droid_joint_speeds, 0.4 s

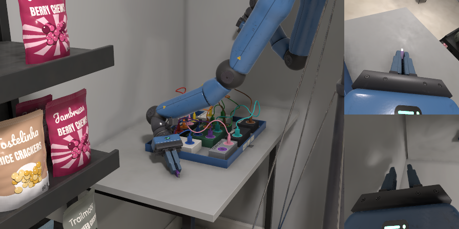R joints 29 6 131 0 -106 -34, 461 -424 1112, 46 -25 -85, -3 96 -29, 32. L joints 7 21 42 -38 -104 -42, 368 388 821, -63 53 -57, 64 77 0, 9. Torso joints 787. Base. Camera -260 1555 1468, 45 -83 -33, -88 -48 -1

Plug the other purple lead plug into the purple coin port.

[0.00, 0.00, 0.00, 0.00, 0.00, 0.00, 0.66, 0.08, -0.34, 0.91, -0.03, -0.23, -0.12, 1.00, 0.000, 0.000, 0.000, 0.000]
